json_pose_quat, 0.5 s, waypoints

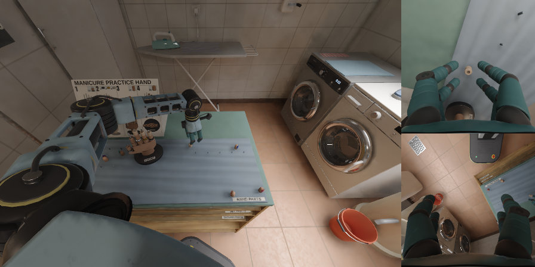R 334 -241 456, 0 0 -100, 0 100 0, 112, tips 19 -66 131, 19 66 131, -19 66 131, -19 -66 131. L 510 290 72, 0 0 -100, -63 -78 0, 33, tips 19 24 131, 19 -25 131, -19 -24 131, -19 24 132. Base. Head 29 49. Camera 122 38 632, 58 31 -75, 48 -88 0
{"right": {"position": [0.334, -0.241, 0.456], "rotation": [0.001, 0.000, -1.000, 0.000], "gripper": 0.112, "thumb": [0.019, -0.066, 0.131], "index": [0.019, 0.066, 0.131], "middle": [-0.019, 0.066, 0.131], "ring": [-0.019, -0.066, 0.131]}, "left": {"position": [0.510, 0.290, 0.072], "rotation": [0.002, -0.943, 0.334, -0.001], "gripper": 0.033, "thumb": [0.019, 0.024, 0.131], "index": [0.019, -0.025, 0.131], "middle": [-0.019, -0.024, 0.131], "ring": [-0.019, 0.024, 0.132]}, "base": [0.000, 0.000, 0.000], "head": [0.499, 0.853]}

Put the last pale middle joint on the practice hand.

{"left": {"position": [0.509, 0.289, 0.028], "rotation": [-0.001, -0.941, 0.339, -0.004], "thumb": [0.019, 0.025, 0.131], "ring": [-0.019, 0.025, 0.132]}}
